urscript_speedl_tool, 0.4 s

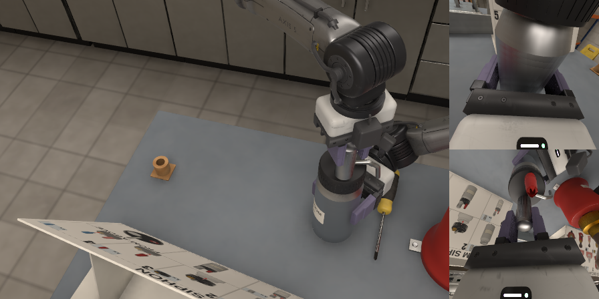R 133 572 443, 0 100 0, 96 0 29, 28. L 137 752 466, -74 1 -68, -68 0 74, 78. Camera 843, -7 78 62, 100 9 0

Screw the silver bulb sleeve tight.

speedl(in_tool([0.000, 0.000, 0.001, 0.02, 0.00, 2.12]), a=5) # right
rq_move(209) # right
speedl(in_tool([0.000, 0.000, 0.000, 0.00, 0.00, 0.00]), a=5) # left
rq_move(76) # left
